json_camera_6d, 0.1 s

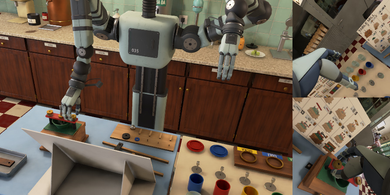R -300 75 1055, -6 86 52, -42 45 -79, 32, tips 13 17 104, 20 61 105, 6 62 105, -8 34 56. L 243 -88 832, -6 86 51, 25 -48 84, 81, tips 13 10 103, 18 -89 104, 3 -89 105, -11 -90 102. Base. Camera 776, 6 -86 -51
{"right": {"position": [-0.300, 0.075, 1.055], "rotation": [0.907, 0.261, -0.330, -0.416, 0.448, -0.791], "gripper": 0.032, "thumb": [0.013, 0.017, 0.104], "index": [0.020, 0.061, 0.105], "middle": [0.006, 0.062, 0.105], "ring": [-0.008, 0.034, 0.056]}, "left": {"position": [0.243, -0.088, 0.832], "rotation": [-0.966, -0.175, 0.189, 0.251, -0.479, 0.841], "gripper": 0.081, "thumb": [0.013, 0.010, 0.103], "index": [0.018, -0.089, 0.104], "middle": [0.003, -0.089, 0.105], "ring": [-0.011, -0.090, 0.102]}, "base": [0.000, 0.000, 0.000]}

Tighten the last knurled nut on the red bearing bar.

{"right": {"position": [-0.300, 0.076, 1.055], "rotation": [0.995, 0.090, -0.052, -0.091, 0.513, -0.854], "gripper": 0.032, "thumb": [0.013, 0.017, 0.104], "index": [0.020, 0.062, 0.105], "middle": [0.006, 0.062, 0.105], "ring": [-0.008, 0.034, 0.055]}, "left": {"position": [0.243, -0.088, 0.832], "rotation": [-0.966, -0.173, 0.190, 0.251, -0.479, 0.841], "gripper": 0.081, "thumb": [0.013, 0.010, 0.103], "index": [0.018, -0.089, 0.104], "middle": [0.003, -0.089, 0.105], "ring": [-0.011, -0.090, 0.102]}, "base": [0.000, 0.000, 0.000]}
